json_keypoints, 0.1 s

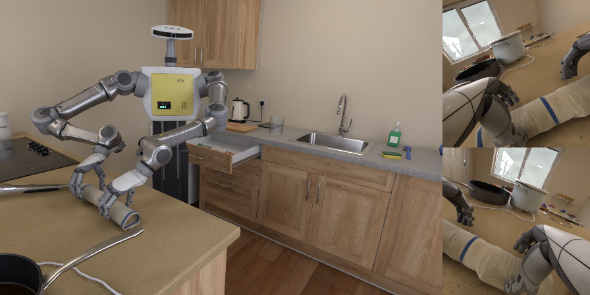R 549 -350 945, 27 7 -96, 59 -80 11, 64, tips 12 11 134, 25 90 135, 7 91 135, -11 92 131. L 685 -254 945, -15 -24 -96, -59 80 -11, 64, tips 12 -11 134, 25 -91 136, 6 -91 135, -11 -91 131. Base. Camera 1533 -148 1400, -92 28 -28, 28 96 4
{"right": {"points": [516.2, -358.0, 1060.5, 523.9, -316.4, 940.6, 573.2, -383.7, 949.9], "thumb": [12.0, 10.5, 134.0], "index": [24.6, 90.5, 135.2], "middle": [6.6, 90.9, 134.8], "ring": [-11.2, 91.6, 131.3]}, "left": {"points": [702.4, -224.8, 1060.6, 660.1, -219.7, 940.7, 709.7, -287.4, 950.0], "thumb": [12.0, -10.6, 133.9], "index": [24.9, -91.1, 135.5], "middle": [6.4, -91.3, 135.4], "ring": [-11.2, -91.4, 131.4]}, "base": [0.0, 0.0, 0.000]}

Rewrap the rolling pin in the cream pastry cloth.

{"right": {"points": [517.6, -359.7, 1061.3, 525.5, -318.4, 941.4, 574.7, -385.5, 950.7], "thumb": [12.2, 10.7, 134.0], "index": [24.6, 90.7, 135.2], "middle": [6.6, 90.7, 134.6], "ring": [-11.2, 91.8, 131.3]}, "left": {"points": [703.9, -227.6, 1061.0, 661.7, -222.4, 941.1, 711.3, -290.2, 950.4], "thumb": [12.4, -10.5, 133.9], "index": [24.9, -91.5, 135.5], "middle": [6.3, -91.9, 135.5], "ring": [-11.1, -91.6, 131.5]}, "base": [0.0, 0.1, 0.000]}
